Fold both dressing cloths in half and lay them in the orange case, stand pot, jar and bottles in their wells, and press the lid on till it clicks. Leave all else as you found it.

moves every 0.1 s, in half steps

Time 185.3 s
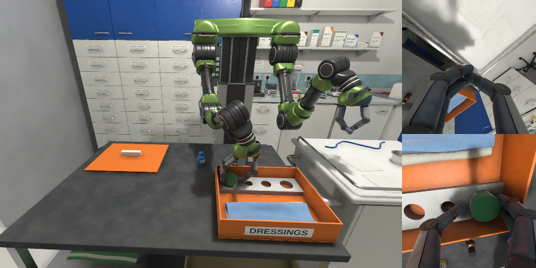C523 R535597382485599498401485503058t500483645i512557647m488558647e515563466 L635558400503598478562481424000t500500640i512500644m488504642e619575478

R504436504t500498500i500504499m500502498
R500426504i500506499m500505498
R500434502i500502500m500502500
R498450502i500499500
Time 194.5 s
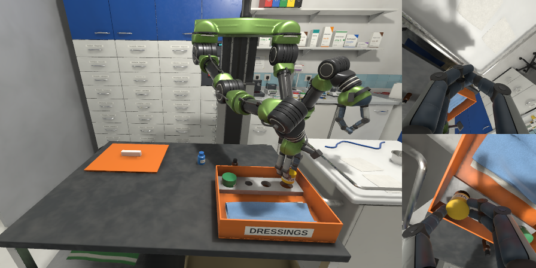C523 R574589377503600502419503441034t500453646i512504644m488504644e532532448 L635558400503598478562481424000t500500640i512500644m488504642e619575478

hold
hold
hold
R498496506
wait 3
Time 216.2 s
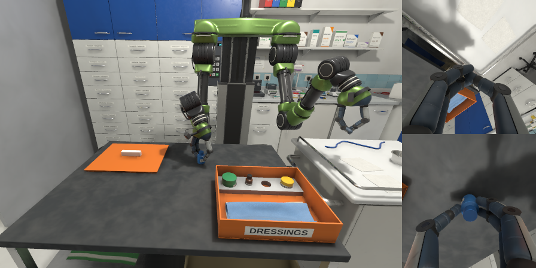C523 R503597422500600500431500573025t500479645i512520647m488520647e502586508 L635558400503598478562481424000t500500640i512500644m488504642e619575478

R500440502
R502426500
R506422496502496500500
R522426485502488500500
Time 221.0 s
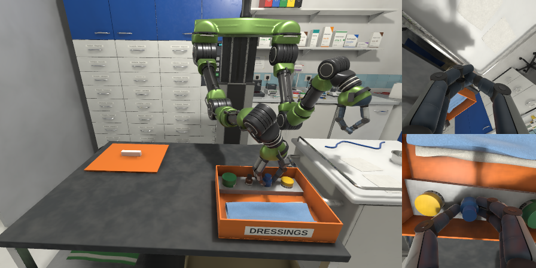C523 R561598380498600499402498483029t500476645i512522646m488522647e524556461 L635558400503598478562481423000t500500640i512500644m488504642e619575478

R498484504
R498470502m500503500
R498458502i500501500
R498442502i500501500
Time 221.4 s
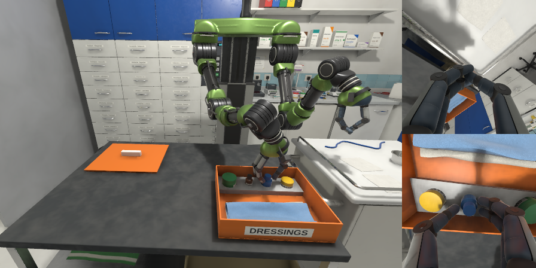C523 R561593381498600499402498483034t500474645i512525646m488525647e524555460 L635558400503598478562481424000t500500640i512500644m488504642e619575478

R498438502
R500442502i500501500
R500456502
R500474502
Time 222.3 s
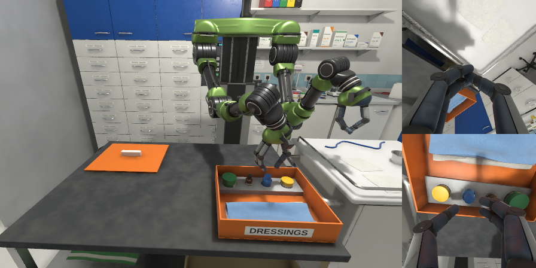C523 R561583381498600499402498483035t500474645i512526646m488526647e524552458 L635558400503598478562481424000t500500640i512500644m488504642e619575478

B500496500
B500486499
B500471499
B500457498
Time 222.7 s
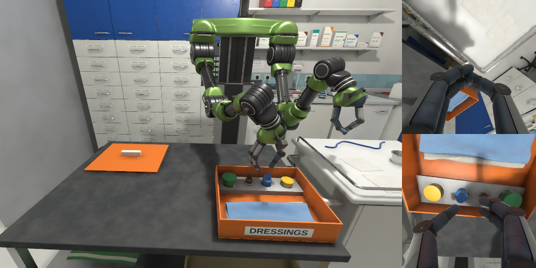C523 R554583381497600499402497483035t500474645i512526646m488526647e518552458 L628558400502598478562482423000t500500640i512500644m488504642e613575478

B499447498
B499442497
B499442497
B500447498
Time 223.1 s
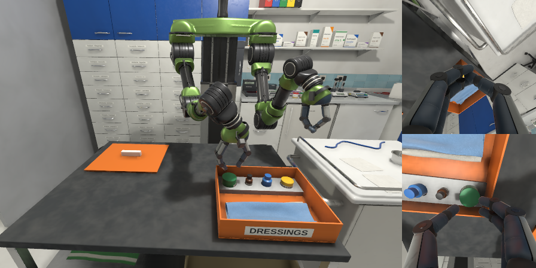C523 R525583382498600499401498484035t500474645i512526646m488526647e493552460 L599557401503598478561481423000t500500640i512500644m488504642e588575479

B500457499
B500469499
R508498502500500500500 B500483499
R508498502
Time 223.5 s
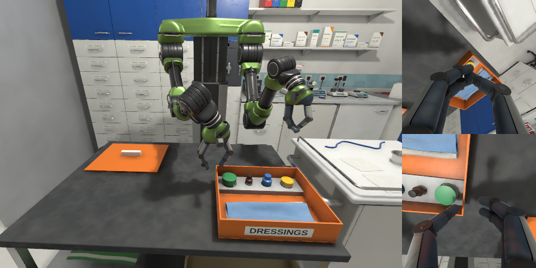C523 R513583382498600499401498484035t500474645i512526646m488526647e479552460 L587557401503598478561481423000t500500640i512500644m488504642e574575479

hold
hold
hold
hold
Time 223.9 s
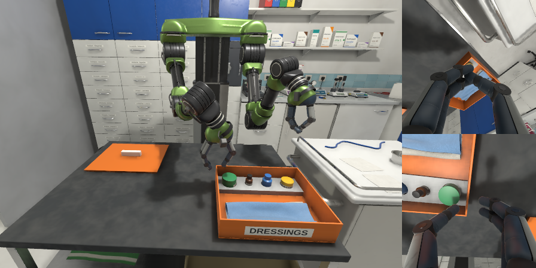C523 R515583382498600499401498484035t500474645i512526646m488526647e479552460 L589558401502598478561481423000t500500640i512500644m488504642e574575479

hold
hold
hold
hold
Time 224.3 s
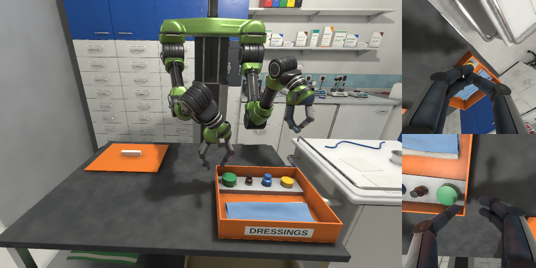C523 R514583382498600499401498484035t500474645i512526646m488526647e479552460 L588558401503598478561481423000t500500640i512500644m488504642e574575479

hold
hold
hold
R482496513500506500500 L480500507500502500500t500508502m500488505
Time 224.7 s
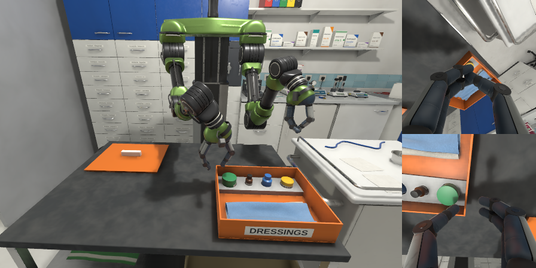C523 R514583382498600499401498484035t500474645i512526646m488526647e479552460 L588558401502598478561481423000t500500640i512500644m488504642e574575479

R465494525500514500500 L458504511502504500500t500514503i500486504m500483506
R433490546498528500500 L420512518504508498500t500524504i500476505m500475506
R406486563498540498500 L387516523504514498500t500531504i500475504m500469506
R384484577498548498500 L359520530504516496500t500525503i500480501m500470504
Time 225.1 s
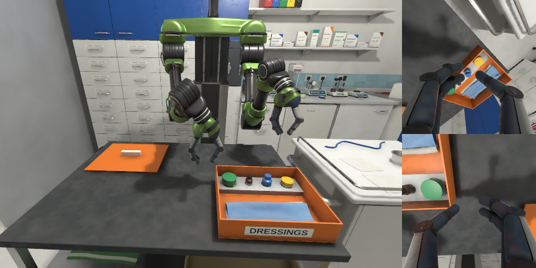C523 R503581390498600499400498501035t500474645i512526646m488526647e474560466 L575560403502598480556482419028t500525643i512478649m488481648e569576481

R374484586498552498500 L347522532506518496500t500511501i500489500m500484501
R372484590496554498500 L343524532506518498500t500502501i500496499m500494500
R370484590496556498500 L345524532506518498500m500499499
R370484590496556498500 L345524532506518500500t500498501i500501499m500501499
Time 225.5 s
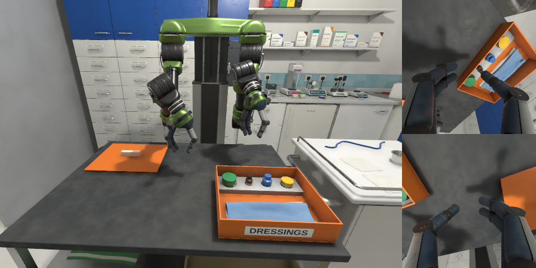C523 R481578404500600496406501533035t500474645i512526646m488526647e464573480 L548564408502599483547484413042t500530644i512471648m488471648e558578486

R370484588496556500500 L345524532508518500500i500501499m500501499
R372484588496554500500 L345524532508518500500m500501499
R372482588496554500500 L345524532506518498500t500499500i500501499
R372482588496554498500 L345524534506518500500t500499500i500501500m500501500
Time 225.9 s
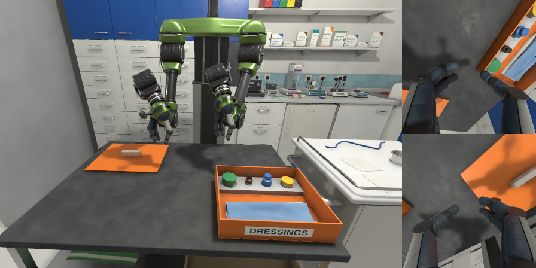C523 R458576419499600494421503561035t500474645i512526646m488526647e456580493 L521569413502599487537487408039t500529645i512473647m488472647e547576488

R372484590496556500500 L345524534506518500500t500499500m500501500
R372484590496556500500 L347524532506520500500
R372484588494556500500 L347526532506520500500t500499501i500501500m500501500
R372482588496554500500 L347524532506518500500
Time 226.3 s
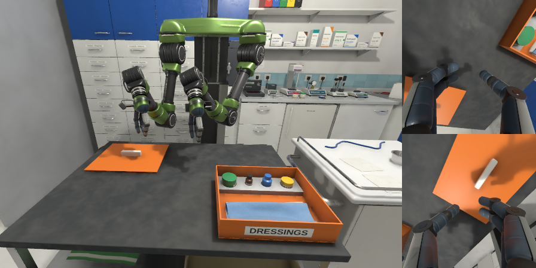C523 R436573433498600491445507583035t500474645i512526646m488526647e450584504 L494573418502600491527490404038t500528645i512473647m488473647e536573490

R372482588496554502500 L347524534506518502500
R374482588498554502500 L347524532506518502500t500499500
R374484588498556502500 L347524532506518502500
R372482588498556502500 L347524532506518502500
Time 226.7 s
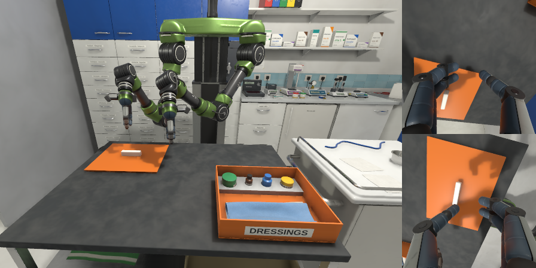C523 R414570448495599490475509596035t500474645i512526646m488526647e445585511 L467578423501600494516494402036t500527646i512474647m488474647e524567490

R372484588498556502500 L347524532504518502500
R372482588500556500500 L347524532504520502500
R372482586502556500500 L349522532506520502500
R370482586502554498500 L353522532506518502500
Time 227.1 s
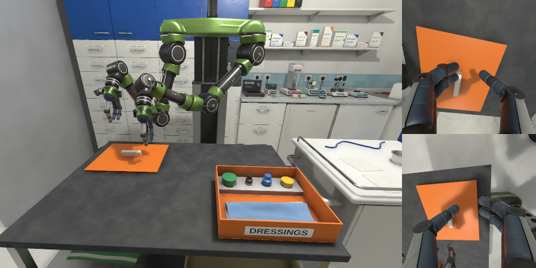C523 R392568462493599492508509599035t500474645i512526646m488526647e438584514 L440582428501600498505498400036t500527646i512474647m488474647e511556490

R370482586502554498500 L363524530504516502500
R370482588504554496500 L391526525504512504500
R372482588506556494500 L422526518502510504500
R376480586506554490500 L460522509
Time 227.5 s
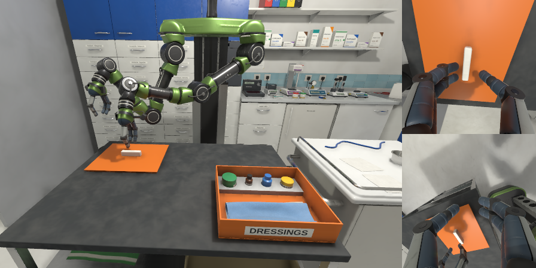C523 R369565477494600496539506592035t500474645i512526646m488526647e427581516 L422587432501600500498500400036t500527646i512474647m488474647e499541490

R384482579506550490500 L484516502
R408484565506540492500 L498508500
R433488546506528494500
R463492527504516496500
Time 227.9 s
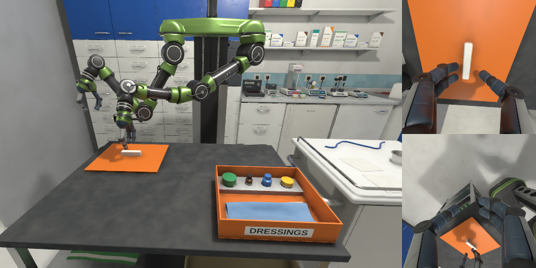C523 R354563487500600499559501581035t500474645i512526646m488526647e416576518 L420589432500600500497500400036t500527646i512474647m488474647e498539490

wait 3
L504498502
hold
hold
L504498502
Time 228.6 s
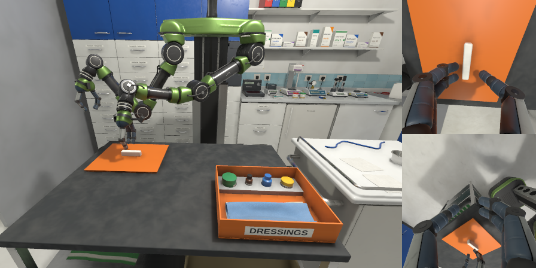C523 R352563487500600500560500580035t500474645i512526646m488526647e414575518 L421589432500600500497500400036t500527646i512474647m488474647e498539490

R504498500 L506498502
L508498502
hold
R504498502
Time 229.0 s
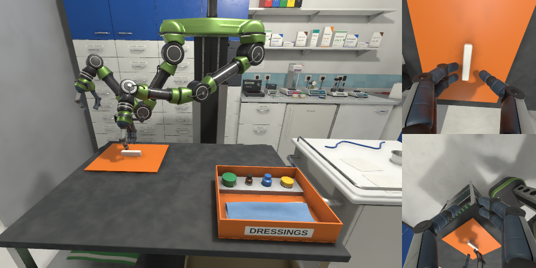C523 R353563487500600500560500580035t500474645i512526646m488526647e414575518 L421589432500600500497500400036t500527646i512474647m488474647e498540490

hold
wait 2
L502506504
L504514506
L504530508
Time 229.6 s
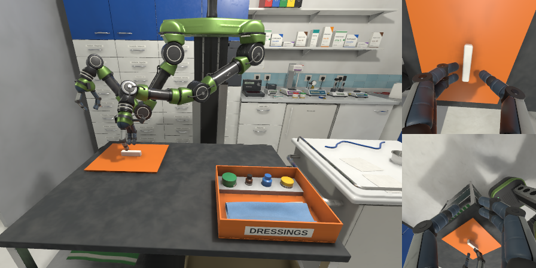C523 R353563487500600500560500580035t500474645i512526646m488526647e414575518 L421590432500600500497500400036t500527646i512474647m488474647e499540490

L506542510500502500500
L504548508
L504546506
L504536504
